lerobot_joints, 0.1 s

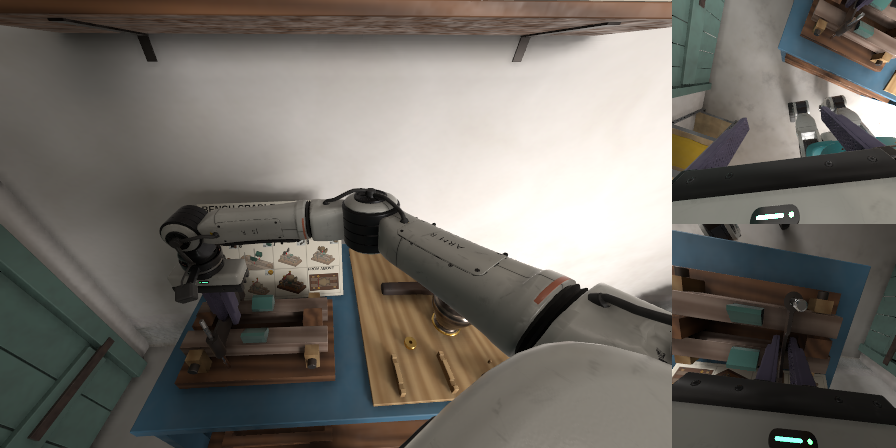R joints 83 6 -90 64 -96 86 -91, 531 -5 117, 0 0 -100, 50 87 1, 16. L joints 121 60 -86 128 -58 104 -108, 300 230 348, 0 0 -100, 0 -100 0, 128. Torso joints 350. Base. Head -33 35. Camera 144 -48 596, 69 -45 -58, -54 -84 0
{"right_j1.pos": 83.1, "right_j2.pos": 5.6, "right_j3.pos": -90.2, "right_j4.pos": 64.3, "right_j5.pos": -96.0, "right_j6.pos": 86.0, "right_j7.pos": -91.0, "right_grip.pos": 12, "left_j1.pos": 121.3, "left_j2.pos": 60.2, "left_j3.pos": -86.4, "left_j4.pos": 128.1, "left_j5.pos": -58.1, "left_j6.pos": 103.7, "left_j7.pos": -107.5, "left_grip.pos": 100, "t1.pos": 350.5, "forward.pos": 0.0, "left.pos": 0.0, "turn_left.pos": 0.0, "pan.pos": -33.0, "tilt.pos": 35.2}

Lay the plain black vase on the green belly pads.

{"right_j1.pos": 83.7, "right_j2.pos": 5.7, "right_j3.pos": -89.8, "right_j4.pos": 64.6, "right_j5.pos": -95.6, "right_j6.pos": 86.6, "right_j7.pos": -90.9, "right_grip.pos": 12, "left_j1.pos": 121.3, "left_j2.pos": 60.2, "left_j3.pos": -86.4, "left_j4.pos": 128.2, "left_j5.pos": -58.1, "left_j6.pos": 103.7, "left_j7.pos": -107.5, "left_grip.pos": 100, "t1.pos": 350.6, "forward.pos": 0.0, "left.pos": 0.0, "turn_left.pos": 0.0, "pan.pos": -33.0, "tilt.pos": 35.2}
